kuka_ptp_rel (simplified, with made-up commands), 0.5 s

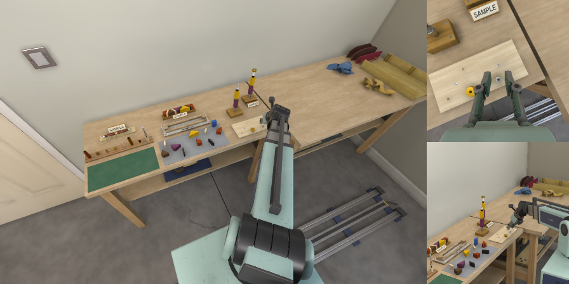R joints 40 79 53 54 15 -47 154, 596 -409 53, 53 -21 -82, -37 -93 0, 28. Torso joints 656. Camera 23 141 838, 56 -23 -80, -39 -92 0

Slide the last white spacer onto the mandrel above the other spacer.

PTP_REL {A1 -0.05, A2 -1.36, A3 2.0, A4 2.0, A5 0.03, A6 0.90, A7 -0.20}
